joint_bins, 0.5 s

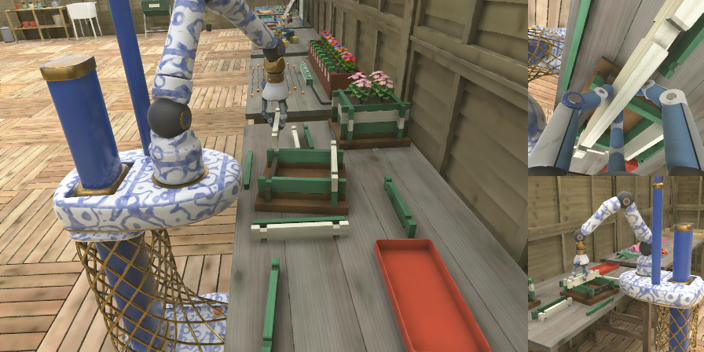R joints -64 24 -19 111 10 47 44, 343 310 176, 0 -1 -100, 100 -9 0, 29, tips 0 -12 148, 22 15 147, -23 15 147. Torso joints 588. Base. Camera 321 -915 661, -2 87 -49, 100 0 -5

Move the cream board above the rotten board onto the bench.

123 188 142 47 133 148 143 25 128 128 128 128 128 128 128 128 128 128 128 128 128
